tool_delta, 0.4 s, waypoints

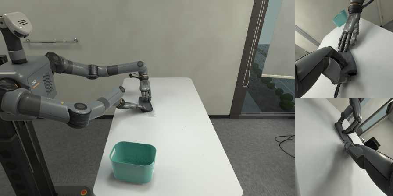R -99 733 1105, 21 98 -4, 81 -15 56, 29, tips 58 103 74, 33 143 96, 6 153 101, -22 144 97. L -28 691 1263, 2 100 -10, -22 10 97, 27, tips 16 -17 124, 25 -61 125, 6 -60 125, -14 -64 121. Camera 711, 0 47 88, 100 1 0

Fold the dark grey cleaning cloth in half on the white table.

R500501502501500500499t500501500i500501498m500500500r500500500 L499492508508501500479t501488499i499510499m500510499r500506500
